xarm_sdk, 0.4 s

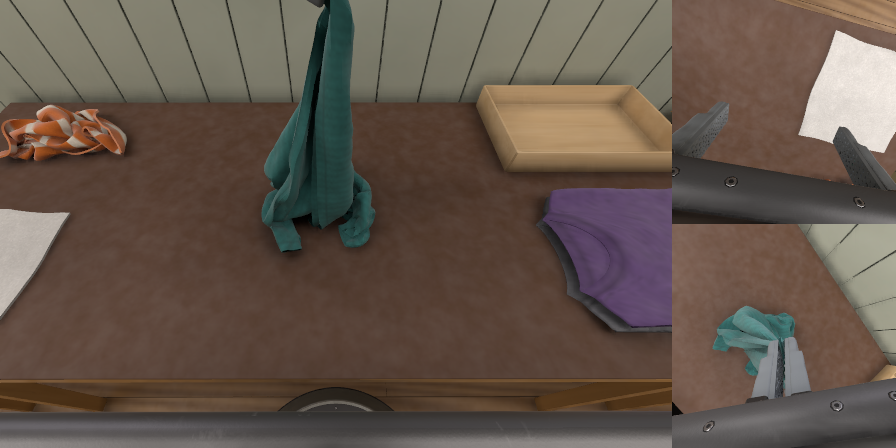R 517 17 388, 43 23 -87, 86 -41 32, 5. L 353 461 260, 0 0 -100, 0 100 0, 110. Base. Head 0 54. Camera 123 0 508, 58 0 -81, 0 -100 0
right.set_servo_cartesian([516.7, 17.0, 387.8, 159.9, -21.9, 72.3])
right.set_gripper_position(36)
left.set_servo_cartesian([352.8, 461.2, 259.6, -180.0, 0.0, -180.0])
left.set_gripper_position(850)
base.move(0.0, 0.0, 0.0)
head.move(-0.1, 54.3)

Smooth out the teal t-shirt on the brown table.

right.set_servo_cartesian([534.6, 10.8, 438.0, 160.9, -33.9, 59.2])
right.set_gripper_position(0)
left.set_servo_cartesian([352.5, 461.4, 259.5, -180.0, 0.0, -180.0])
head.move(-0.2, 54.3)
